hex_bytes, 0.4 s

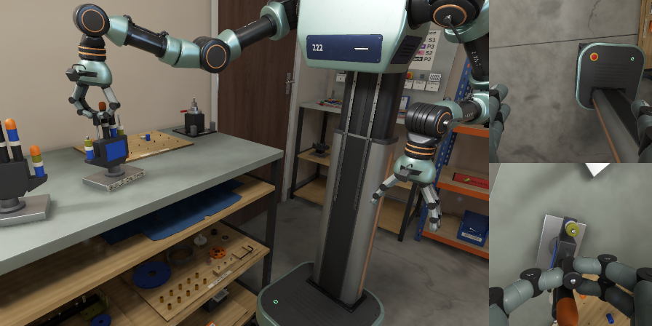R -383 184 770, -10 99 3, -98 -10 16, 8, tips 0 -14 129, 12 11 131, -12 11 130. L 416 364 655, 0 100 0, -66 0 75, 126, tips 0 75 145, 12 -74 147, -12 -74 147. Base. Camera 1226, 1 36 93, 100 -4 0

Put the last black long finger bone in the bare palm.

8067D19AC8067FB7FFFFF800800800800800800800800800800800800800800800000800800800800800800800800800800800800
